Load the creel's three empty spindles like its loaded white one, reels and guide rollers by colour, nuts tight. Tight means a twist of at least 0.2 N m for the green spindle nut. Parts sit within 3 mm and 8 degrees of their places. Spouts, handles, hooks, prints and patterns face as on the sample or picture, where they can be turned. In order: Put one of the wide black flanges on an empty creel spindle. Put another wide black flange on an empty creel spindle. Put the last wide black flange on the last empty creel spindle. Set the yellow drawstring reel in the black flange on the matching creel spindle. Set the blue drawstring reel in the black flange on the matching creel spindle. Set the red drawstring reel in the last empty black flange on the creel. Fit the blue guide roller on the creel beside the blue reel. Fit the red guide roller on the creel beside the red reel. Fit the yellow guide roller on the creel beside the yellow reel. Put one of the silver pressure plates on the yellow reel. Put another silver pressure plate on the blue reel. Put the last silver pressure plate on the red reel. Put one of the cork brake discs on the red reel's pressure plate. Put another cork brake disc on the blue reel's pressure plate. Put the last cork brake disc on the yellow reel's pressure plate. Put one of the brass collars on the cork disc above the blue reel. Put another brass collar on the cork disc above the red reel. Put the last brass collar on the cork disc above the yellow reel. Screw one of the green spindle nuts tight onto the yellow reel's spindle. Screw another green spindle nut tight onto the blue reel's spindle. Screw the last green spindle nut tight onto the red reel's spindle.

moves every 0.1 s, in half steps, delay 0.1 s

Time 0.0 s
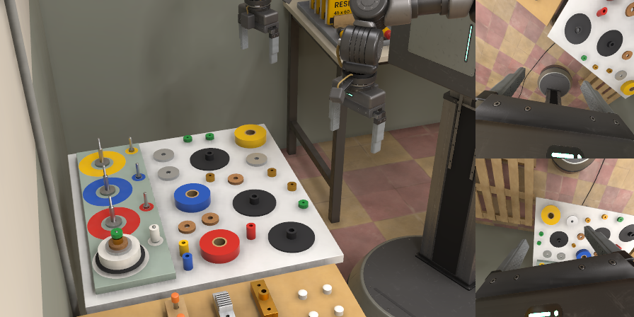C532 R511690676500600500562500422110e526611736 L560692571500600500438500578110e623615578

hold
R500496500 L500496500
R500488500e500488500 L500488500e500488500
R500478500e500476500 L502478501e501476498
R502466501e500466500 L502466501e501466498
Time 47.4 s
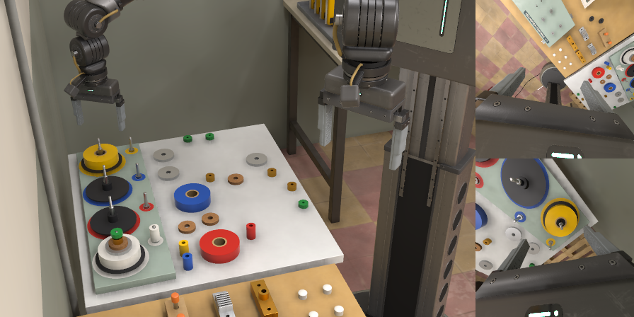C532 R412721638499600500404499528107e454628674 L546643479500600500419500559110e605566503

R586526450
R585534447
R584536449
R584538451
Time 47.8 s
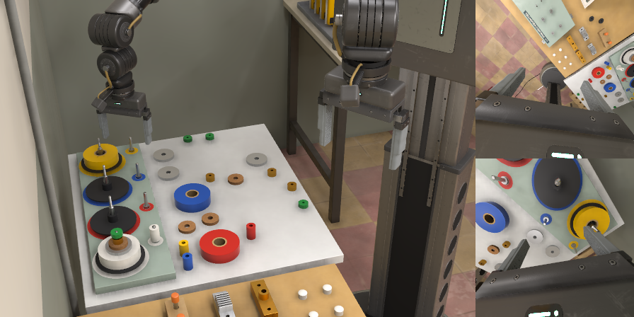C532 R430728627500600500404500528107e455631675 L546643480500600500419500559110e605566503

R585538451
R584536451
R584536451
R584538451e496528455
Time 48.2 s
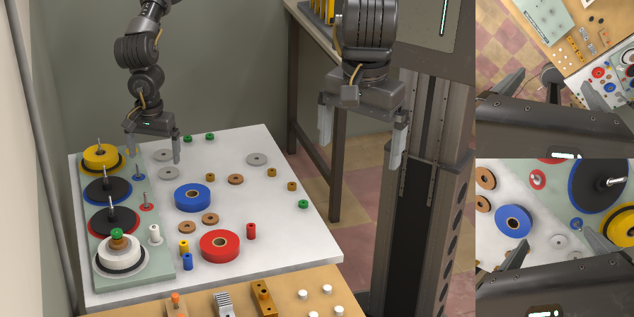C532 R448736616500600500404500528107e454637669 L546643480500600500419500559110e605566503

R583538452
R575538455500498500500
R561536464
R541530476
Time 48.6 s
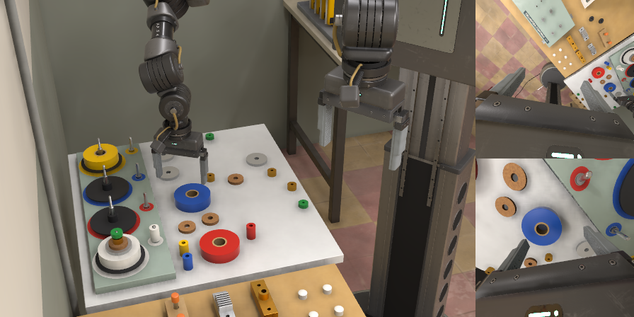C532 R464744606500600500404500527107e454644658 L546643479500600500419500559110e605566503

R522522487
R511512497
hold
hold
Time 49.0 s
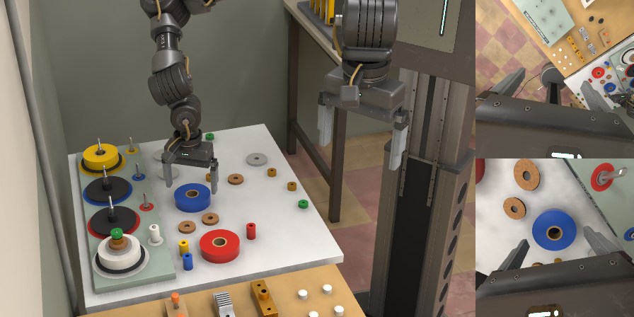C532 R467747605500600500404500527107e454647656 L546643480500600500419500559110e605565503

hold
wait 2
R500520500
R500538500
R500540500
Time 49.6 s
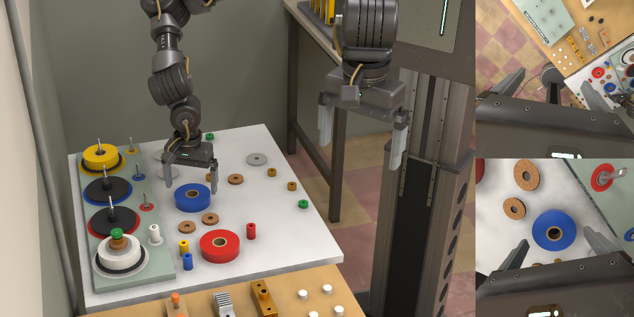C532 R467750605500600500404500527107e455649655 L546643479500600500419500559110e605566503

R500532500
R500518500
hold
hold
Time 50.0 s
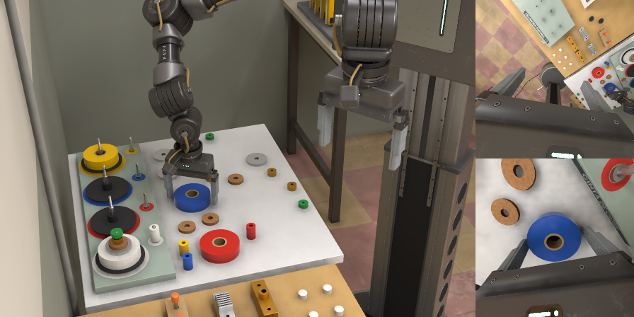C532 R467756605500600500404500527107e456652654 L546643479500600500419500559110e605565503

R500498500500500500476
hold
hold
hold
